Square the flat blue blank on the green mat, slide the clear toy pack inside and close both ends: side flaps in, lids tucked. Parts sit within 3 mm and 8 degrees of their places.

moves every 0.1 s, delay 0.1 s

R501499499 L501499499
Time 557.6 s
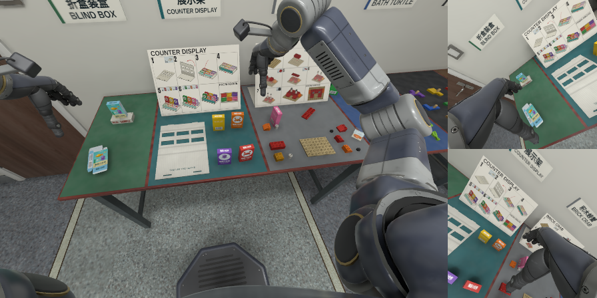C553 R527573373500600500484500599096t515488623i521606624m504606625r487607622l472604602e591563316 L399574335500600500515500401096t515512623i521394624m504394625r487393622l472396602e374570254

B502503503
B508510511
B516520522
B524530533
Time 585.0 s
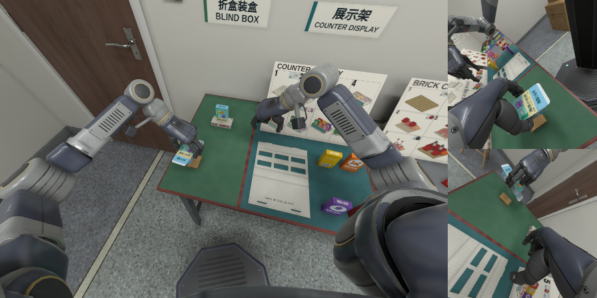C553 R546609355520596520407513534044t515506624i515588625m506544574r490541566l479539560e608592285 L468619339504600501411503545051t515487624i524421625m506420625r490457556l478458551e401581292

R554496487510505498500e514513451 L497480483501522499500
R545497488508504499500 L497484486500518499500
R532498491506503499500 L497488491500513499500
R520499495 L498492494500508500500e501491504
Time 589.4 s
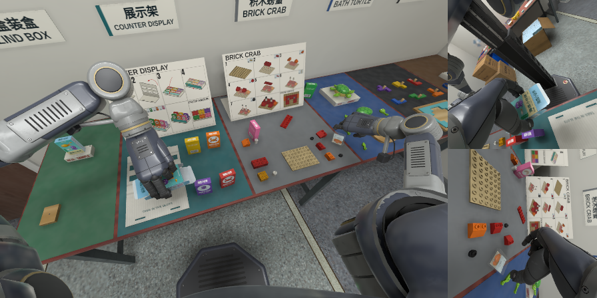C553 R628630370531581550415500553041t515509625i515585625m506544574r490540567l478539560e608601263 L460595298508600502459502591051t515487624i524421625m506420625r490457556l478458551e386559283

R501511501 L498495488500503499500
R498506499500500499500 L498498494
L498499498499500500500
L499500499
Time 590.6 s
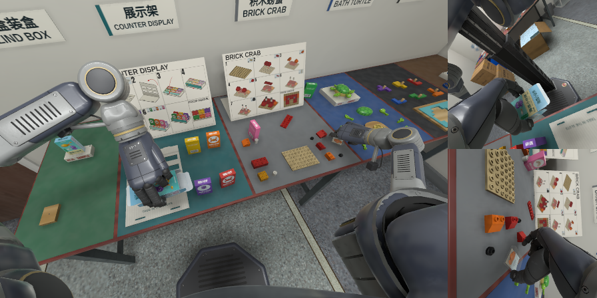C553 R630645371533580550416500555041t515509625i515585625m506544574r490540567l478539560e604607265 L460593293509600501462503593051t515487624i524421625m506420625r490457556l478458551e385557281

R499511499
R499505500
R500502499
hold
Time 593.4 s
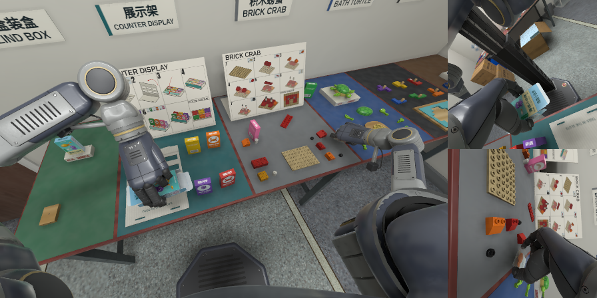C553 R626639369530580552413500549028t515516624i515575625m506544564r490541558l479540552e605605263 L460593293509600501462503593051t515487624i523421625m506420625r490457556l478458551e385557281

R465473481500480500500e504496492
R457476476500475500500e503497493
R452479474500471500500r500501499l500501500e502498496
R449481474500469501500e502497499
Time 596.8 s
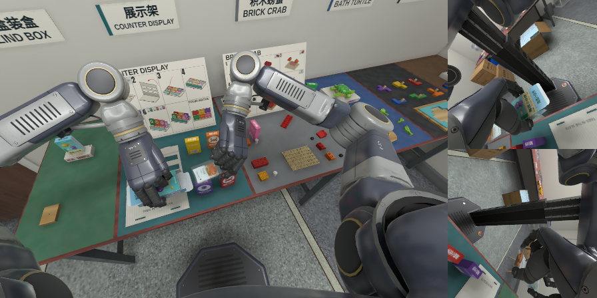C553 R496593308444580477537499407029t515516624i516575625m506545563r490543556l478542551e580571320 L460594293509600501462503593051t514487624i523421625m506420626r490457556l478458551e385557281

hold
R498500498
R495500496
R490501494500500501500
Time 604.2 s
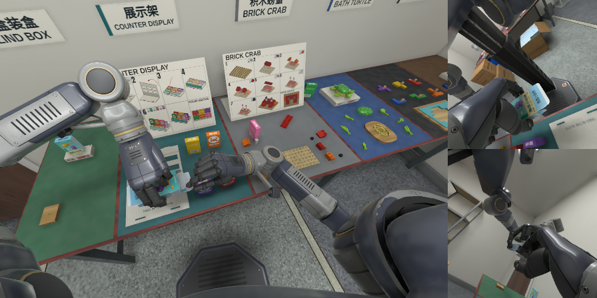C553 R482599296413534466468406487009t515529624i515564626m506544575r490540566l479539560e587620268 L460593293509600501462503593051t515487624i523421625m506420626r490457556l478458551e385557282

R496500489
R493499495
R493499502
R494499508
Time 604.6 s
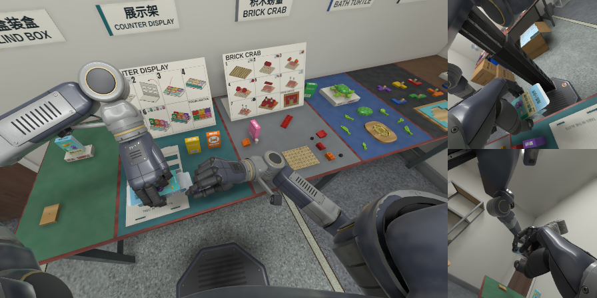C553 R481599292413534465468406487009t515529624i515564626m506544575r490540566l479539560e587620265 L460593294509600501462503593051t515487624i523421625m506420626r490457556l478458551e385557282

R495500509
R495500507
R494500502
R493499499
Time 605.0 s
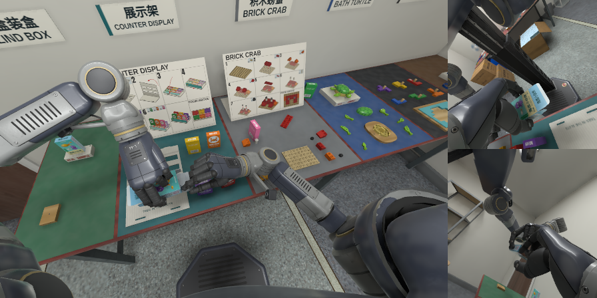C553 R479599296413534465468406487009t515529624i515564626m506544575r490540566l479539560e585621269 L460594294509600501462503593051t515487624i523421625m506420626r490457556l478458551e385557281

hold
R500500501
R504500507e502496507
R507500513e503495511
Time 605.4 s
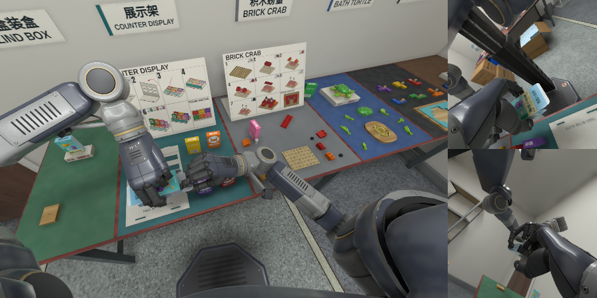C553 R477599297413534465468406487009t515529624i515564626m506544575r490540566l479539560e584621271 L460593293509600501462503593051t515487624i523421625m506420626r490457556l478458551e385557282

R506500518e500496514
R503500520e498496516
R499500519e497495518
R496499517
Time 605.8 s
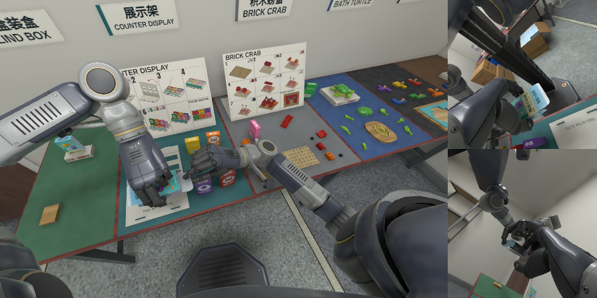C553 R479599305413534465468406487009t515529624i515564626m506544575r490540566l479539560e584619278 L460594293509600501462503593051t515487624i523421625m506420626r490457556l478458551e385557281

R492499513
R490500509
R490500503
R492499496
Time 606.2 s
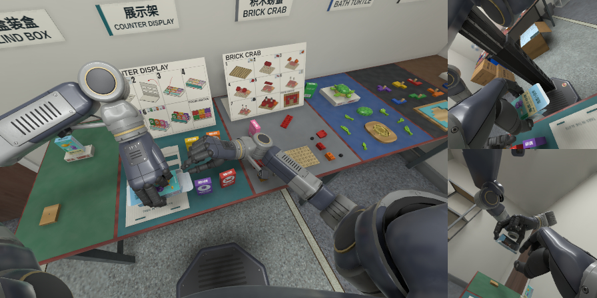C553 R475599311413534465468406487009t515529624i515564626m506544575r490540566l479539560e581618283 L460594293509600501462503593051t515487624i523421625m506420626r490457556l478458551e385557281

R498499491500500500500
R503500488
R504500489e504501492
R502499490
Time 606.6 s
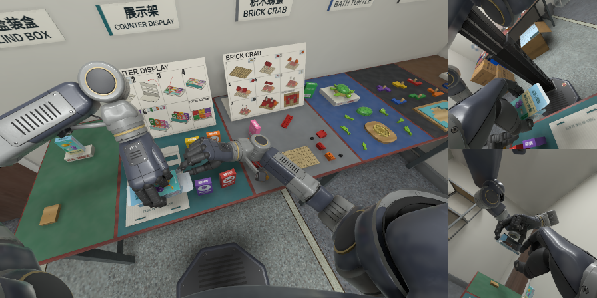C553 R475599307413534465468406487009t515529624i515564626m506544575r490540566l479539560e581619280 L460594293509600501462503593051t514487624i523421625m506420626r490457556l478458551e385557281

R498499492 Lt502484498m500506499
R496499493
R497500495i500501500
R500500497
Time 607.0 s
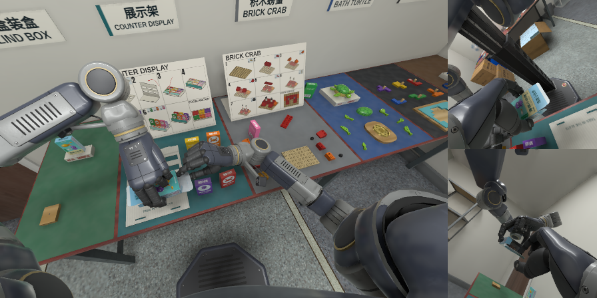C553 R474599304413534465468406487009t515529624i515563626m506544575r490540566l479539560e581620279 L460594293509600501462503593051t515487624i523421625m506420626r490457556l478458551e385557281

R507500498
R512500498
R511499496
R506499496
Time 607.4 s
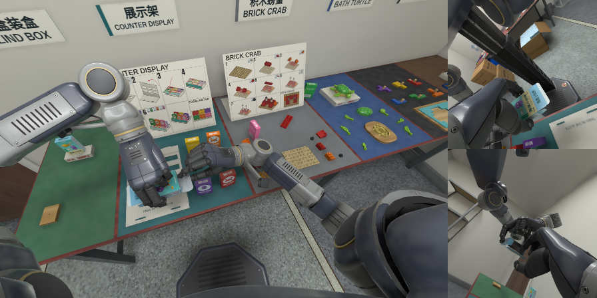C553 R477599304413534465468406487009t515529624i515564626m506544575r490540566l479539560e583620276 L460594293509600501462503593051t515487624i523421625m506420626r490457556l478458551e385557281

R503500497
hold
hold
R501499497501500499500t500505500i500495500
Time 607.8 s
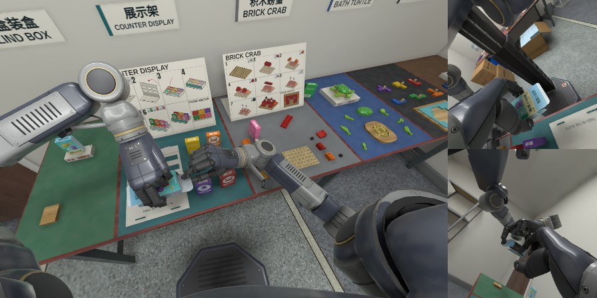C553 R478599303413534465468406487009t515529624i515564626m506544575r490540566l479539560e583620275 L460594293509600501462503593051t515487624i523421625m506420626r490457556l478458551e385557281

R501498495
R501498495501500499500t500505500i501494500
R501499496501500498500t500503500
R501500498501500497500t500504499i501495499m500500498r500500498l500500499e506494507
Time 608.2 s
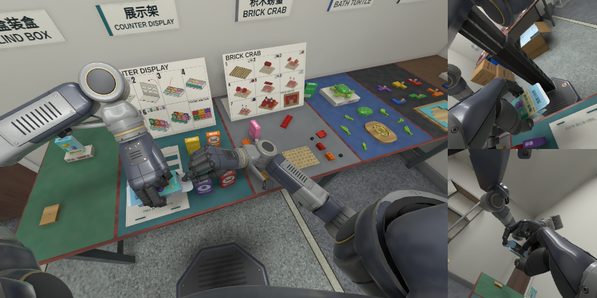C553 R478599301414536465466407486002t515534625i516558626m506544575r490540566l479539560e584620275 L460594293509600501462503593051t515487624i523421625m506420626r490457556l478458551e385557282

R500500498502500496500t500503500i500498500m500500499r499500500
R499501498503500495500t500503499i500496499r500500499
R498503498503500494500t500501500i500501500m500500501r500500501
R498503498503500493500i500501500
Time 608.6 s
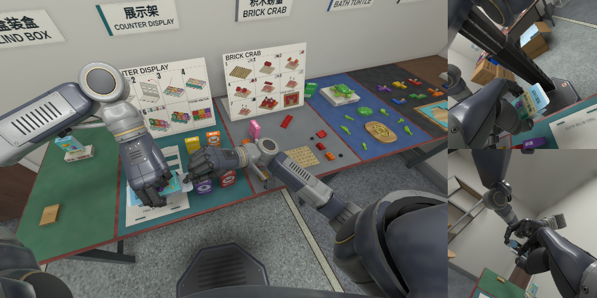C553 R478599301416543467460410483000t515538624i516555625m506544574r490540566l479539559e587617278 L460594293509600501462503593051t515487624i523421625m506420626r490457556l478458551e385557281

R497502498503500493500
R497499498502500494500
R497498497502500495500
R497498497502500496500
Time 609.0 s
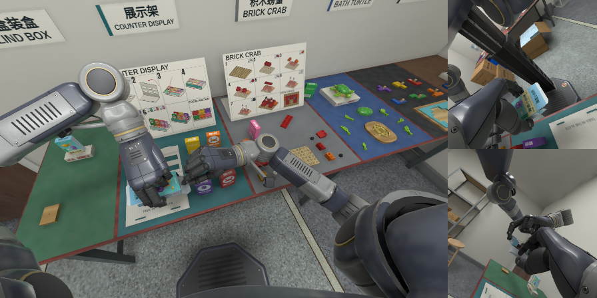C553 R477600301421553468451415480000t515537624i516556625m506544574r490540566l479539559e589613283 L460594293509600501462503593051t515487624i523420625m507420626r490457556l478458551e385557281

Ri500501500
R499500499501500499500
R500500499
hold
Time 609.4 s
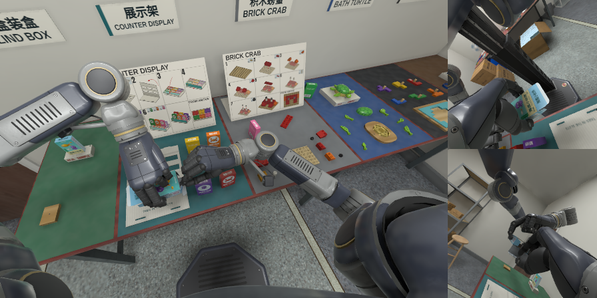C553 R476600300423556469448417478000t515538624i516557625m506544574r490540566l479539559e589612284 L460594293509600501462503593051t515487624i523420625m507420626r490457556l478458551e385557281

hold
R501499499499500501500t499495500i499504500
R502499500499500502500
R504498501499500503500t500496500
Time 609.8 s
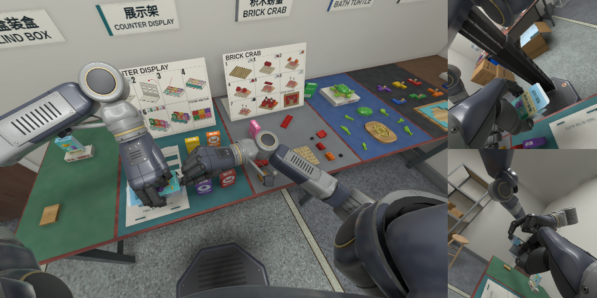C553 R476600300423555469449417479000t515537624i516557625m506544574r490540566l479539559e589613284 L460594293509600501462503593051t515487624i523420625m507420626r490457556l478458551e385557281

R506497501499500504500
R508497502498500504500
R510497504498500504500e502502493
R511499503e504500495
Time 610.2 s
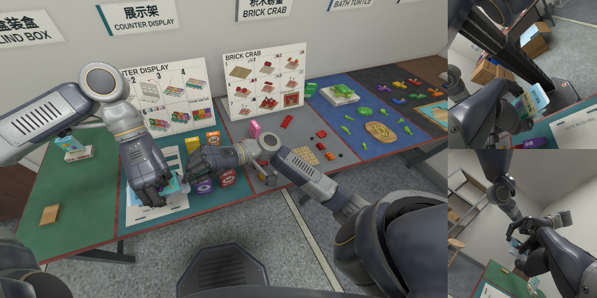C553 R479599302419550468454413481004t515533624i516560625m506544574r490540566l479539559e589615280 L460594293509600501462503593051t515487624i523420625m507420626r490457556l478458551e385557281

R510502503e504499497
R506503501500500500500
R503502500
hold
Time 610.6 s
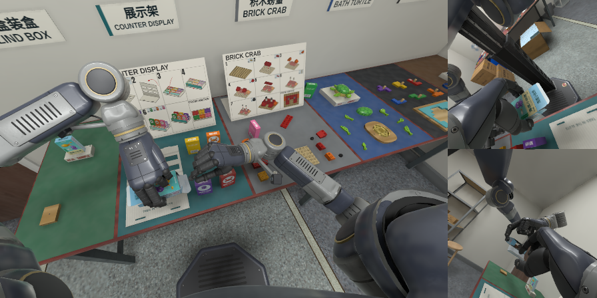C553 R482599303419548468455412481004t515533624i516560625m506544574r490540566l479539559e590615278 L460594293509600501462503593051t515487624i523420625m507420626r490457556l478458551e385557281

hold
Lt500484498i500508499m499507499
hold
R501500499t500504500i500497500
R501503499t500503499i500498499m500500499r500500499
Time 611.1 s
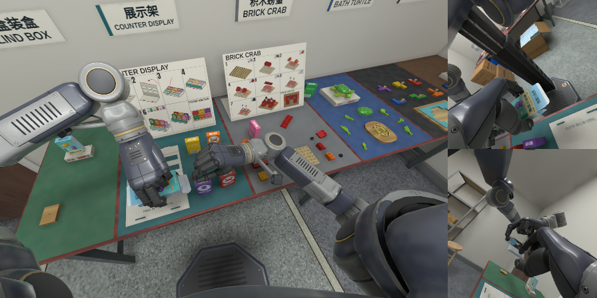C553 R482600303419548467455412481004t515533624i516560625m506544574r490540566l479539559e590615278 L460594293509600501462503593051t515487624i524421625m506420626r490457556l478458551e385557281

R500507499499500501500t501505499i501495499m500500497r500500497l500501498
R497510498t500499500i500501500m499500500r499500500l500500501
R495511497t500503500i500497500m500500499r500500499l501500500 Lt501485498i500507499
R492509496t500503499m500500497r500501498l501500498
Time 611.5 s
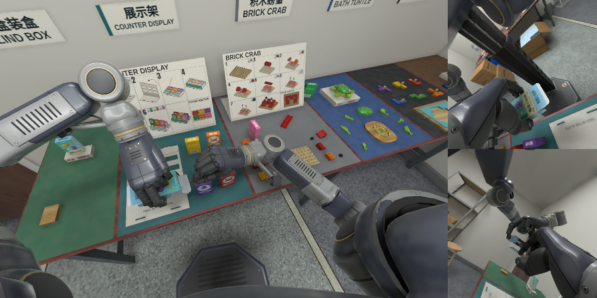C553 R482603303418547467456412482000t516536624i516557625m506544573r490540565l478539559e588617276 L460594293509600501462503593051t515487624i524421625m506420626r490457556l478458551e385557281

R490504495i500497499r500500497
R494496496500500501500t500498500i500501500m500500502r500500502l500500501e498499505
R499490498499500502500t500501500i500498499m500500502r500500501l500500501
R502488499498500504500m500500499r500501499l500500499
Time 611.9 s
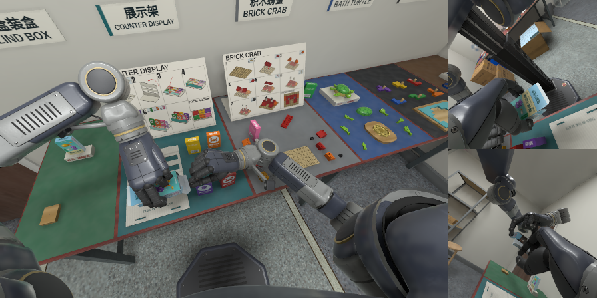C553 R479604301418546467457411482000t516538623i516555624m506544572r490540564l479539558e587617277 L460594293509600501462503593051t515487624i524420625m506420626r490457556l478458551e385557281

R503488500498500506500t500503500r500500497
R502490500497500508500m500500497r500500497l500500498
R500492499496500510500t500501500i500502501m500500497r500500497l500501498
R499493498495500511500t500502499i500500501m500500497
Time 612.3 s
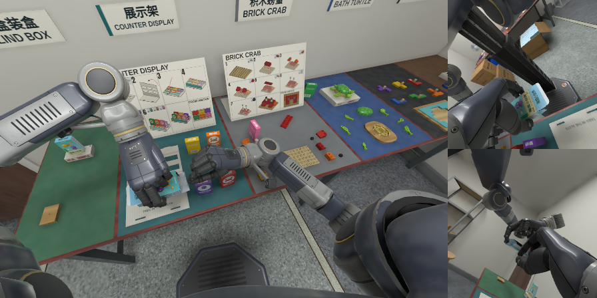C553 R479599302414536465466407486000t516540623i517553624m506544570r490540562l479540556e584620274 L460594293509600501462503593051t515487624i524420625m506420626r490457556l478458551e385557281

R498494498495500512500t499498501i499503502m500500505r500500505l500499504e486510490
R498495498496500512500t500501500i500501500r500500505e487509492
R497495498496500510500t500497501i500502501r500500505e486508492
R498495498496500509500t500498501m500500502e485508491
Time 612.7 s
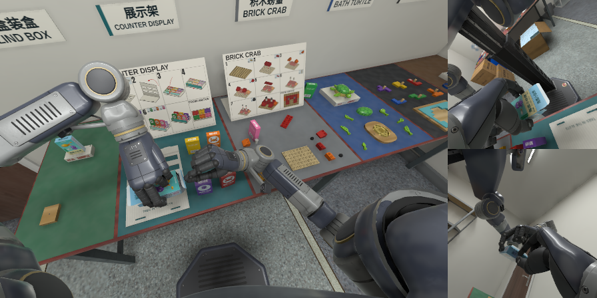C553 R478595301409518463483402493000t515539624i516555625m506544573r490540565l478539559e578624269 L460593293509600501462503593051t515487624i524420625m506420626r490457556l478458551e385557281

R499496498497500507500e486507492
R499496498e490505495 Lt502484498i499508500m500507499
R499496498e493502497
R500497499
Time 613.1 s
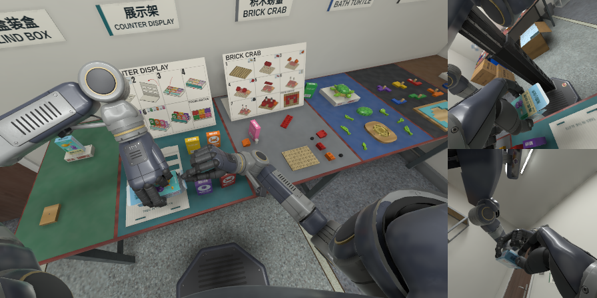C553 R477593301408509463491400496000t515537625i516556626m506544574r490540566l478539560e574626267 L460594293509600501462503593051t515487624i524420625m506420626r490457556l478458551e385557282

hold
R501499499
hold
Lt501485498i499508499
hold
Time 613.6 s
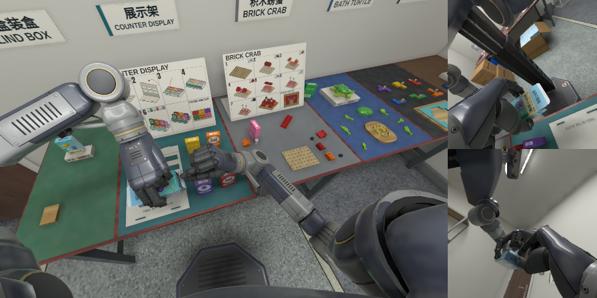C553 R477593301408510463491400496000t515537625i516556626m506544574r490540566l478539560e573627266 L460594293509600501462503593051t515487624i524420626m506420626r490457556l478458551e385557281

R500500499501500499500
R500498498503500493500
R499497497506500486500
R499498498506500487500
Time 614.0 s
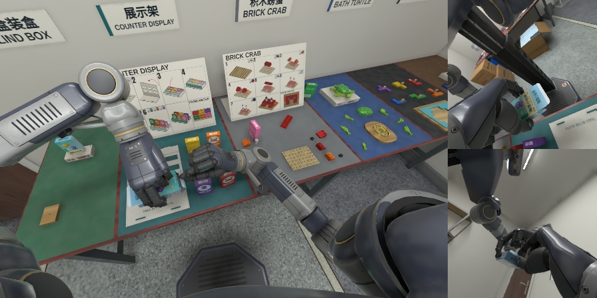C553 R477593301410522463480402492000t515537625i516556626m506544574r490540566l478539560e577625270 L460594293509600501462503593051t515487624i524420626m506420626r490457556l478458551e385557281

R499499498504501491500
R498501498503501494500
R498502498
R499501498499500501500i499500500
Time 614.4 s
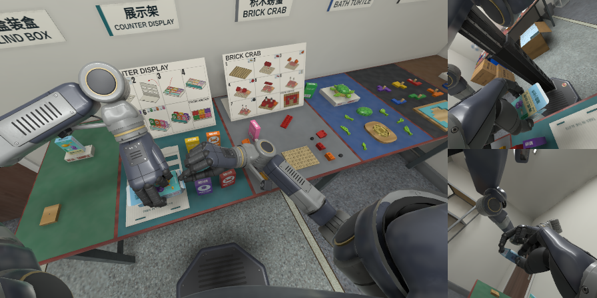C553 R476593300412532465471405487000t515537625i516556626m506544574r490540566l478539560e580623273 L460594293509600501462503593051t515487624i524420626m506420626r490457556l478458551e385557281

R499501498498500505500e495504496
R498501498497500507500
R498500498497500508500 Lt500486498i499507499m500506499
R499499498i500500499
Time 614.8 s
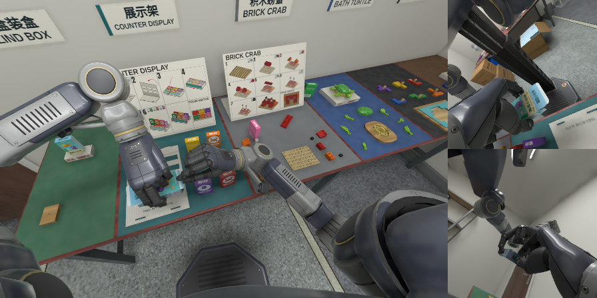C553 R475593300409522464480402491000t515537625i516557626m506544574r490540566l478539560e576625270 L460594293509600501462503593051t515487624i523420626m506420626r490457556l478458551e385557281

R499497498
R498495498501499498500
R498494498501500497500 Lt500485498i500508499m500507499
R497494498501500497500t500501499
